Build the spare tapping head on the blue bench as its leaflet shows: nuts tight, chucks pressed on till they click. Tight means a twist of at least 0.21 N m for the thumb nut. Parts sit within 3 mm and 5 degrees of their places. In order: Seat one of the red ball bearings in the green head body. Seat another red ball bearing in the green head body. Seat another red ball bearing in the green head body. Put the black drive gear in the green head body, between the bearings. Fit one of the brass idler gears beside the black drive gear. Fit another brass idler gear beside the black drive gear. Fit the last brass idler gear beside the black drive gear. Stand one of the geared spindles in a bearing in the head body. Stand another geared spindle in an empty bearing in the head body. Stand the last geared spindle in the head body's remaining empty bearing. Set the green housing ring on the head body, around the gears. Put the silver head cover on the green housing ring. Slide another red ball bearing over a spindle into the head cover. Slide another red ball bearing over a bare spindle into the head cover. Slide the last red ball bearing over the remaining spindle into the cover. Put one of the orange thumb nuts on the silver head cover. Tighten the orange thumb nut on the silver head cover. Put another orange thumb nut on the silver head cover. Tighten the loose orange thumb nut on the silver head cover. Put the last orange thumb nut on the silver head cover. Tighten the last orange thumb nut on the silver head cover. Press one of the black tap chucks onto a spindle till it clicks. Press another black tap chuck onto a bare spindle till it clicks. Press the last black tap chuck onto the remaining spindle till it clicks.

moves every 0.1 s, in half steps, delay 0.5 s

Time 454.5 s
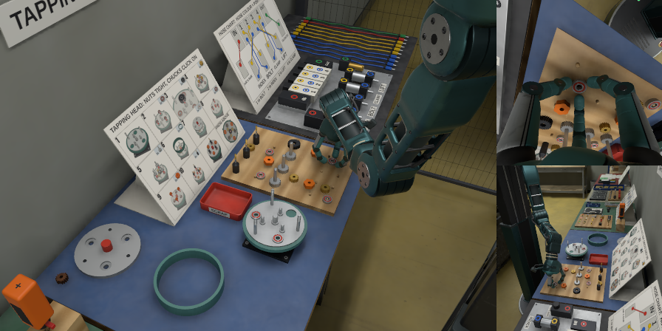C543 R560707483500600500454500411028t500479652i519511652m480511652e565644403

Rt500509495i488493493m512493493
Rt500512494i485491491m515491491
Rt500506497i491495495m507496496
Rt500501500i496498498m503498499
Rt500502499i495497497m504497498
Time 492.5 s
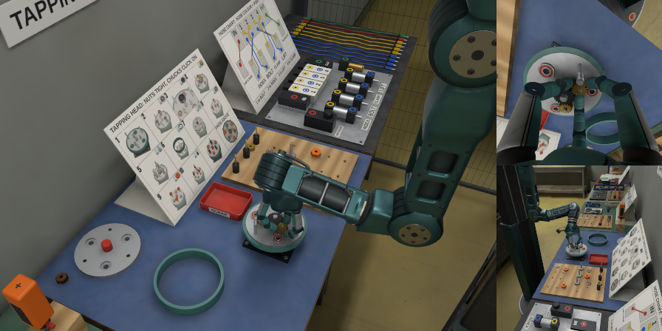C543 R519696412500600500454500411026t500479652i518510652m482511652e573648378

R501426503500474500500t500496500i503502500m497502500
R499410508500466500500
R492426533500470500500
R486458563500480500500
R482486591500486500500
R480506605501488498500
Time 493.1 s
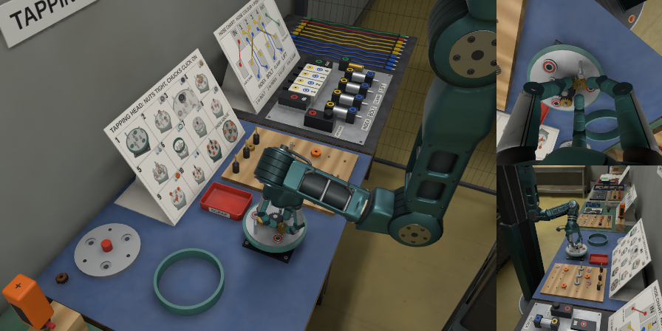C543 R519691412500600500459500409028t500478652i519511652m481511652e573648378

R478514610501488498500
R475514612502488501500
R476514610502488501500
R478516610502488501500
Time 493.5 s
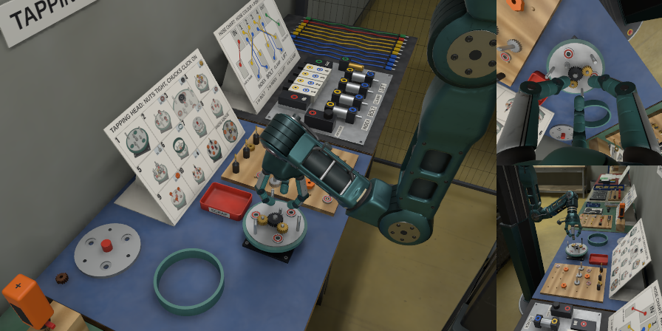C543 R517676419499600500478500402034t500475652i522512652m478513652e568648379

R478516610502488501500
R476516610502488501500
R476514610501488503500
R476514610501488503500
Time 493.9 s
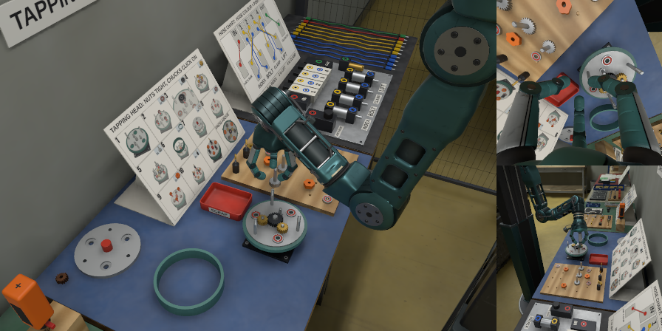C543 R513678442500600499488499401034t500475652i522512652m478513652e558646388

R476516610502488501500
R476516608502488501500
R481522588504488501500
R484528564503488503500
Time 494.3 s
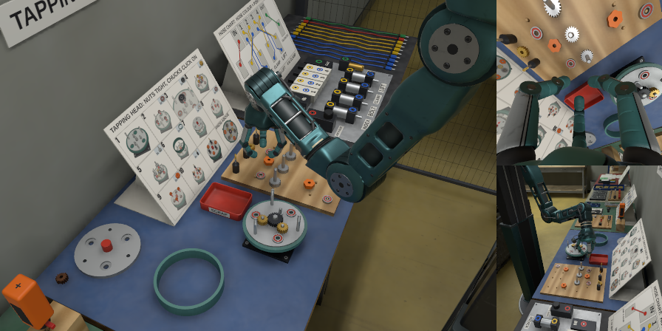C543 R508681466501600499497499400034t500475652i522513652m478513652e549642402

R492522533
hold
R499502497
hold
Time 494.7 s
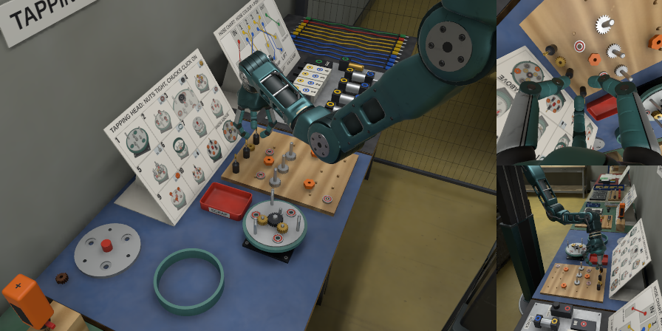C543 R503685490501600499506499400034t500475652i522513652m478513652e541632419

R498502499500500500500
hold
R498504499
R498514499e500514500
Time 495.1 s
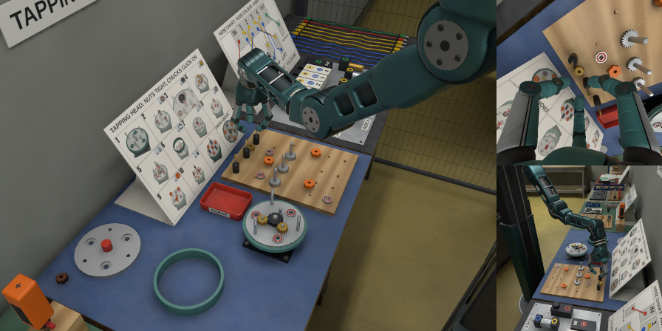C543 R501688499500600500511500401034t500475652i522513652m478513652e539626426

R501530498e500532500
R500544500e500542500
R500546500e500544500
R500540500e500542500
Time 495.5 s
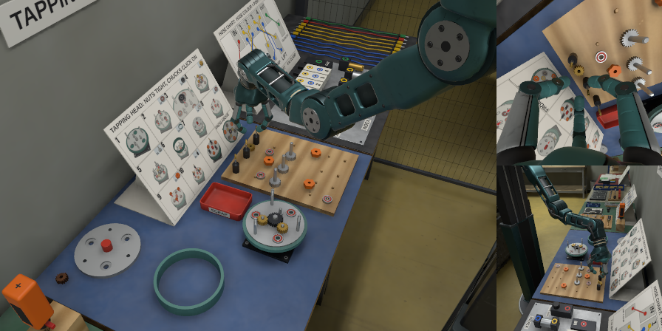C543 R501689499500600500511500401034t500475652i522513652m478513652e539626426

R500528500e500534500
R500512500
hold
hold
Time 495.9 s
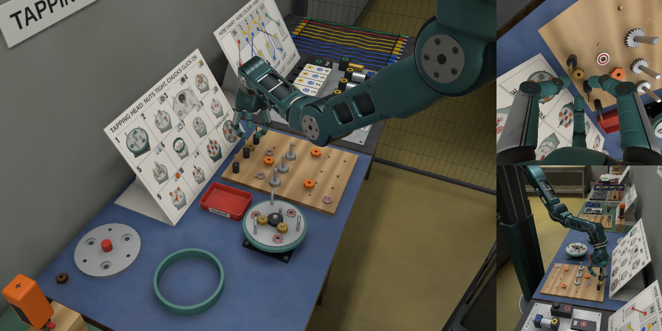C543 R501695499500600500511500401034t500475652i522513652m478513652e539631426

hold
R500510500
R500520500
R500526500
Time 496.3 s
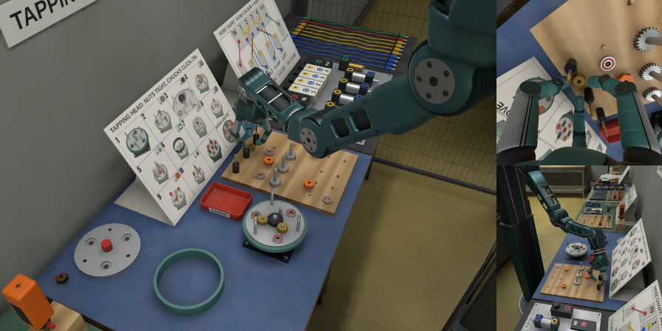C543 R501701499500600500511500401034t500475652i522513652m478513652e539638426

R500526500
R500520500
R500512500
hold
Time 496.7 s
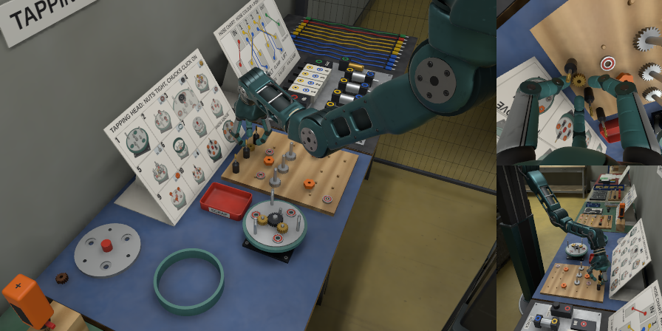C543 R501701499500600500511500401034t500475652i522513652m478513652e539638426

hold
Rt500502500i498499500m502499500
Rt500504500i496498500m504498500
Rt500504500m504498500
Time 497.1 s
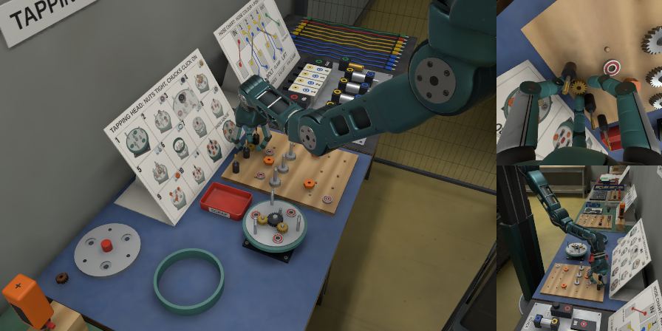C543 R501707499500600500511500401034t500475652i522513652m478513652e539637427

Rt500504500i496498500m504497500
Rt500504500i496498500m504497500
Rt500504500i496498500m504497500
Rt500504500i496498500m505497500
Rt500501500i497499499m503498499
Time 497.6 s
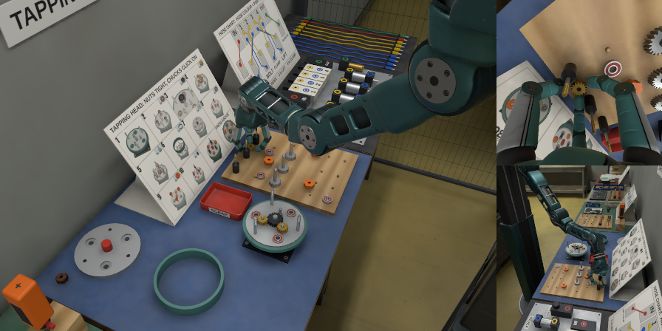C543 R501707499500600500511500401029t500477652i519511652m480511653e539637427

Rt500506497i491495495m509495495
Rt500511494i485492491m515492491
Rt500513493i484491490m516491490
Rt500512494i485491491
hold
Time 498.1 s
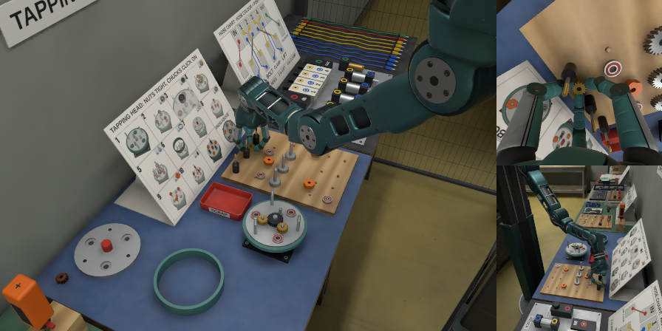C543 R501707499500600500511500401020t500482653i516509653m484509653e539637427

hold
R500496500
R500482500e500482500
R500464500e500464500
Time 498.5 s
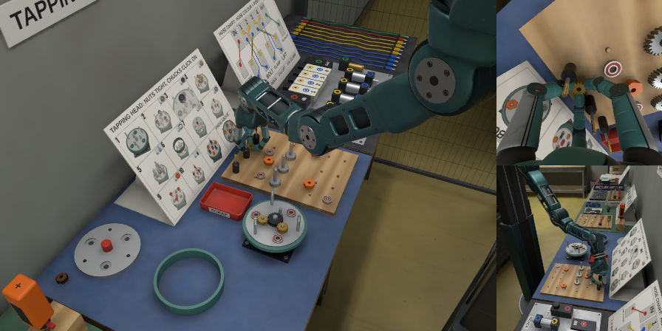C543 R501707499500600500511500401017t500483652i515508652m486508652e539637427

R499452502e500454500
R500454500e500458500
R500460500e500460500
R500476500e500468500
hold
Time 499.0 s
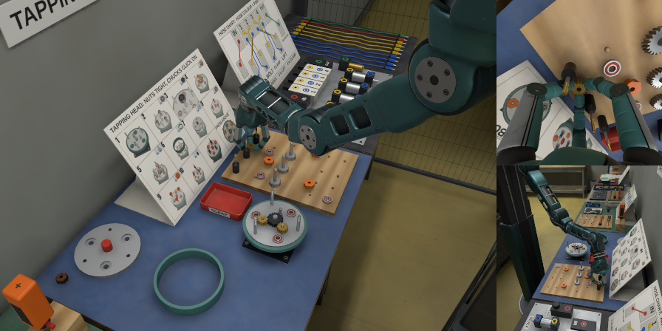C543 R501706499500600500511500401017t500483652i515508652m486508652e539636427

hold
hold
hold
hold
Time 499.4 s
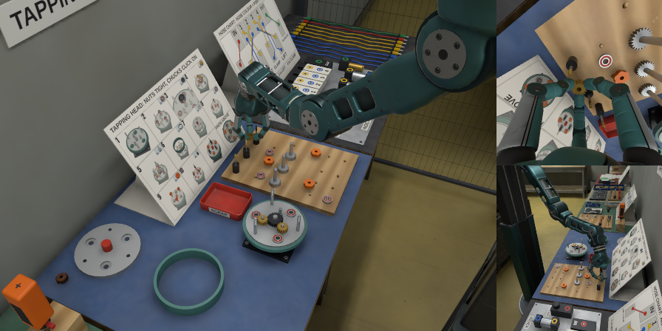C543 R501696499500600500511500401017t500483652i515508652m486508652e539627427

R500474494500506500500
R502450486500514500500
R509446457500518500500
R517456426500518500500
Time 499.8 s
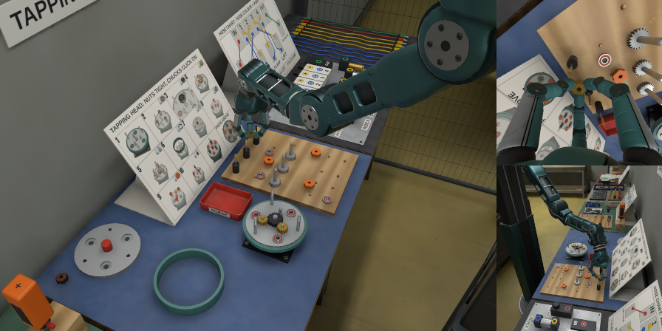C543 R501695499500600500511500401017t500483652i515508652m486508652e538625427

R524470403498518499500
R526480393499518497500
R526486391499518497500
R526488391498518499500
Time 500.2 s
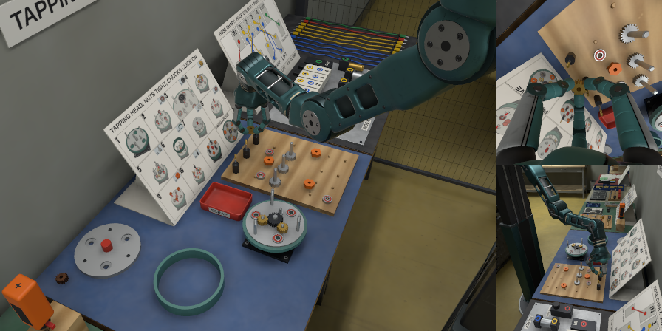C543 R501688497499600500504500400017t500483652i515508652m486508652e539627425

R526488391498518499500
R526486391498516499500
R525486388498516499500
R525488388497518497500
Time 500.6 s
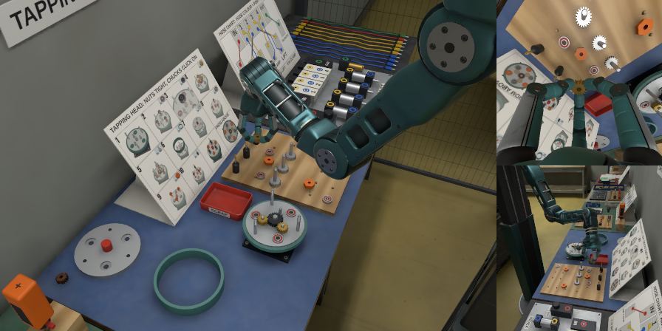C543 R506682476500600501491501400017t500483652i515508652m486508652e545637410

R526490391497518497500
R524494397498518499500
R519518420498518499500
R513546445498518499500
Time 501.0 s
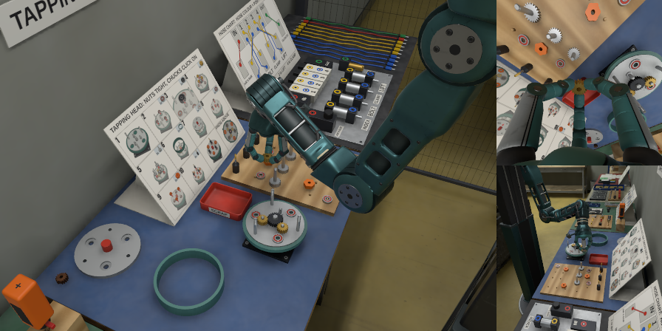C543 R512679452499600501479501402017t500483652i515508652m486508652e553644395

R507562473498518499500
R502562492498516499500
R500540500498510499500
hold
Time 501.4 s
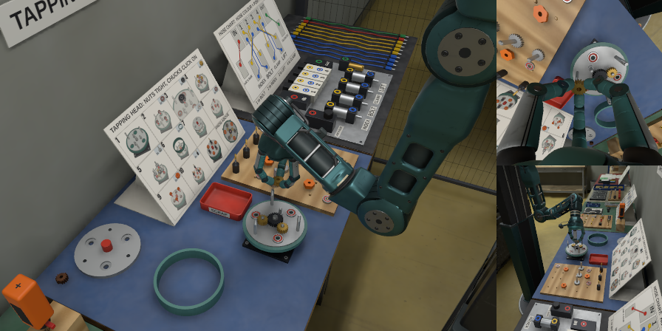C543 R517677430499600501466501406017t500483652i515508652m486508652e562647383

hold
hold
R500500500
R499504502i486490492
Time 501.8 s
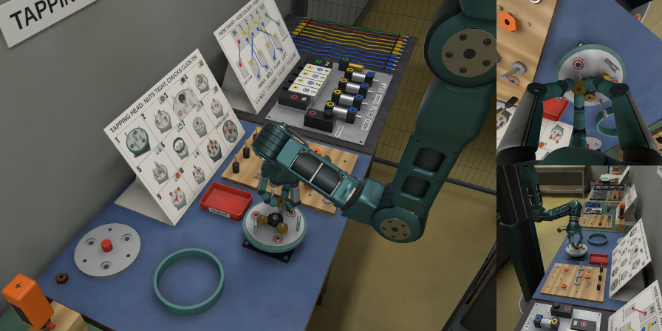C543 R518690425500600500454500411017t500483652i515508652m486508652e568647380

R499506502i486490492
R499508502i486490492
R502510501i486490491
R502512501i486490491
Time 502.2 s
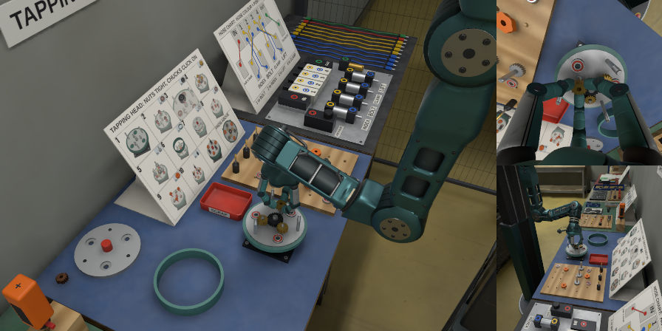C543 R518690425500600500454500411017t500483652i515508652m486508652e568647380

R500512500i486490491
R500510500i486490492
R500510500i486490492
R500512500i486490492
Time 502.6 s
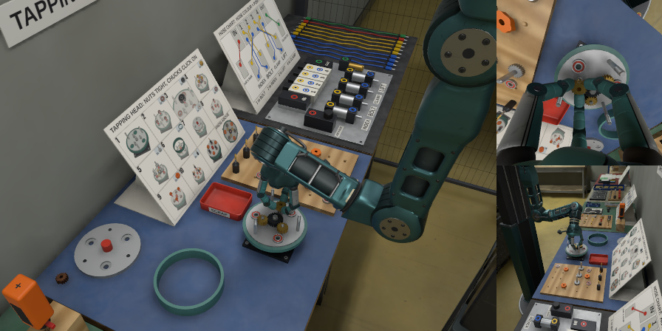C543 R518692425500600500454500411017t500483652i515508652m486508652e568647380

R500510500i486490492
R500506500i486490492
Ri486490492
Ri486490492
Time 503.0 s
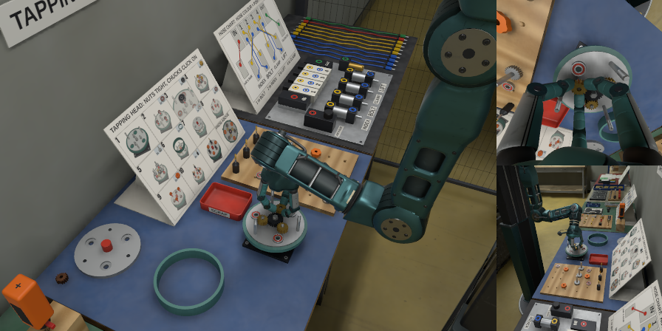C543 R518694425500600500454500411017t500483652i515508652m486508652e568647380

R500500500i486490492m514491492
Ri486490492m514491492
Rt500510495i488491493m512492493
Rt500504498i495496497m505497497
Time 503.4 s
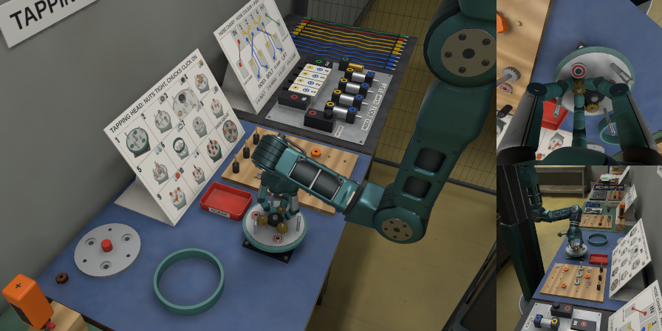C543 R518696425500600500454500411017t500483652i515508652m486508652e568647379

Rt500499500i501500500m499500500
Rt500499500
Rt500498500i501501500m499501500
Ri501501500m499501500
Rt500499500
hold
Ri501501500m498501500
Rt500499500
hold
Ri501501500
hold
R500498500
R500480500
R500454500t500497500i502501500m498501500
R501428504500498500500t500493500i505503500m494503500
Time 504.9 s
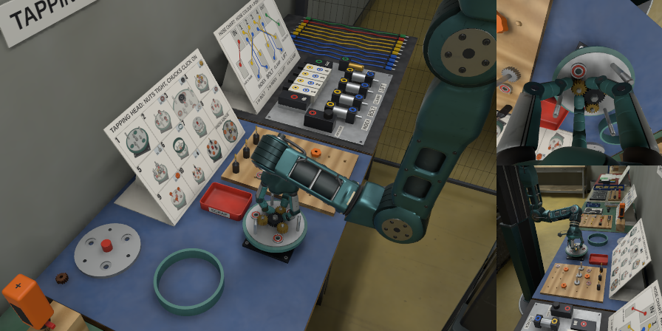C543 R518696425500600500454500411026t500479652i518511652m482511652e568647379

R503412511500496500500
R508432536498494499500
R511466564
R516496589501496498500
R519512605501496498500
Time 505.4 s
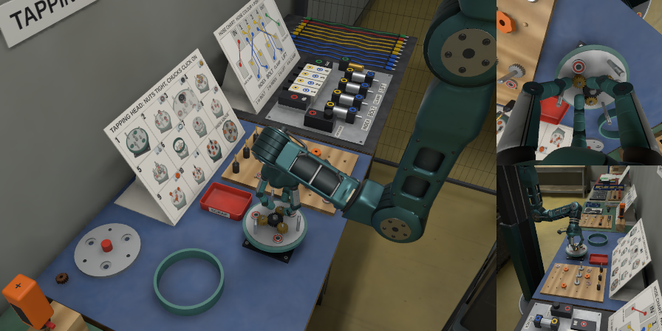C543 R518689425500600500454500411029t500477652i520511652m481511652e568647380

R522520610500496500500
R522522610502494501500
R520522609
R520520609502496501500
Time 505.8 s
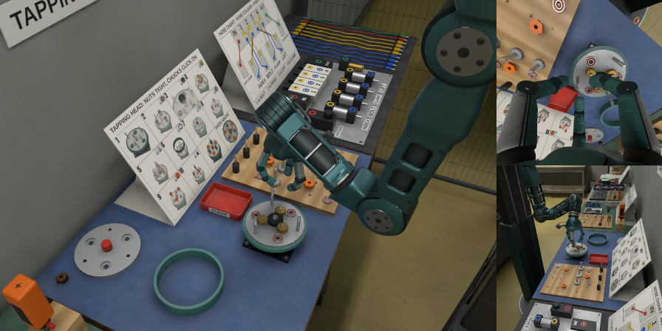C543 R520678435500600499457499410039t500472652i524514652m476514652e562647384

R520520609502496501500
R520524609504494499500
R517538593
R512558569502496501500
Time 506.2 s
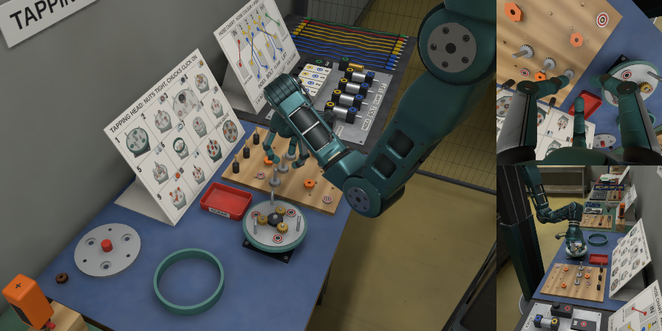C543 R525682458500600499460499408039t500472652i524514652m476514652e558645393

R507568538502496501500
R500566513502496501500
R498546499502496501500
hold
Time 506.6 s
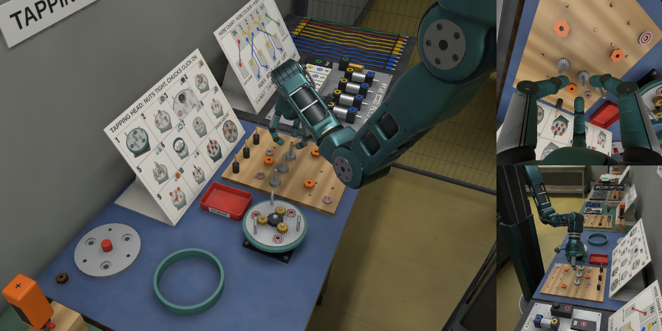C543 R529687482500600499464500407039t500472652i524514652m476514652e554641407

hold
hold
R498510499
R498518499
